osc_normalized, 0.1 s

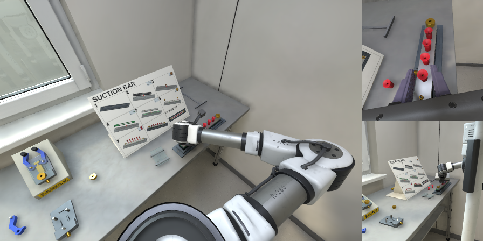R 699 -180 64, 58 -51 -64, -65 -76 2, 30. Base. Head -9 46. Camera 250 -13 600, 69 -11 -72, -16 -99 0

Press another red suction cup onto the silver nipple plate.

[0.006, 0.012, 0.064, -0.001, -0.001, -0.007, 0.38, 0.000, 0.000, 0.000, 0.000, 0.000]
